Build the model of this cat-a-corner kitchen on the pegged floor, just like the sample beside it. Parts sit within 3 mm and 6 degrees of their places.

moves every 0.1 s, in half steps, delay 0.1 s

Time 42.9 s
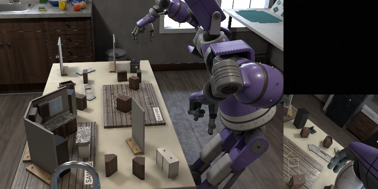C526 R508636695500600500402500482060t515509624i523584626m507584625r490540566e595622715 L545631467500600500535500406045t515494625i515413626m506456574r490460567e612608471

L502500500 B499499430
B499499429
B499499433
B500499438
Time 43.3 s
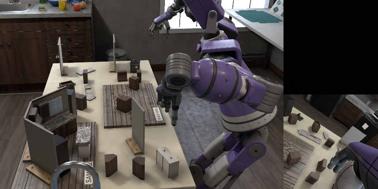C526 R532636712499600500400499502060t515509624i523584626m507584625r490540566e622623712 L521631481500600500515500401045t515494625i515413626m506456574r490460567e587608470

B500500448
B500500461
B500500476
B500500490
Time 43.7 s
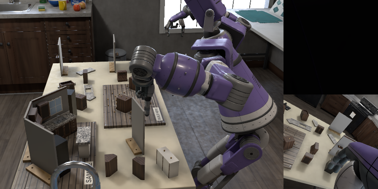C526 R553636721499600500402499519060t515509624i523584626m507584625r490540566e641623707 L504631495500600500499500400045t515494625i515413626m506456574r490460567e568608473

hold
hold
hold
hold
